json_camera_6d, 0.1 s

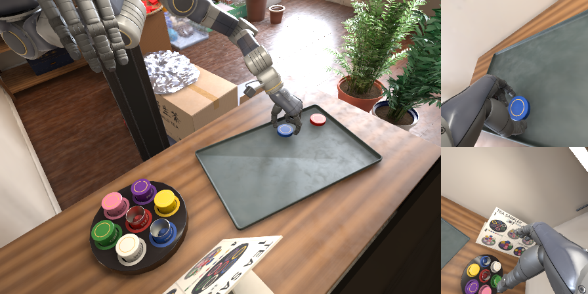R -161 -150 371, 7 68 73, 49 61 -62, 96, tips 15 -12 123, 21 106 124, 4 106 125, -13 107 122, -28 104 102. L 215 -62 866, 9 69 72, -82 -35 44, 36, tips 15 -12 124, 15 -82 125, 6 -43 74, -10 -40 66, -21 -39 60. Base. Camera 624, -8 -68 -73
{"right": {"position": [-0.161, -0.150, 0.371], "rotation": [0.867, -0.403, 0.293, 0.493, 0.609, -0.621], "gripper": 0.096, "thumb": [0.015, -0.012, 0.123], "index": [0.021, 0.106, 0.124], "middle": [0.004, 0.106, 0.125], "ring": [-0.013, 0.107, 0.122], "little": [-0.028, 0.104, 0.102]}, "left": {"position": [0.215, -0.062, 0.866], "rotation": [-0.560, 0.631, -0.536, -0.823, -0.353, 0.445], "gripper": 0.036, "thumb": [0.015, -0.012, 0.124], "index": [0.015, -0.082, 0.125], "middle": [0.006, -0.043, 0.074], "ring": [-0.010, -0.040, 0.066], "little": [-0.021, -0.039, 0.060]}, "base": [0.000, 0.000, 0.000]}

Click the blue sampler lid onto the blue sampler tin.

{"right": {"position": [-0.162, -0.150, 0.371], "rotation": [0.867, -0.404, 0.292, 0.493, 0.608, -0.622], "gripper": 0.096, "thumb": [0.015, -0.012, 0.123], "index": [0.021, 0.106, 0.124], "middle": [0.004, 0.106, 0.125], "ring": [-0.013, 0.107, 0.122], "little": [-0.028, 0.104, 0.102]}, "left": {"position": [0.216, -0.061, 0.868], "rotation": [-0.561, 0.633, -0.534, -0.823, -0.353, 0.446], "gripper": 0.031, "thumb": [0.015, -0.016, 0.124], "index": [0.015, -0.077, 0.125], "middle": [0.006, -0.044, 0.074], "ring": [-0.010, -0.040, 0.066], "little": [-0.021, -0.039, 0.059]}, "base": [0.000, 0.000, 0.000]}
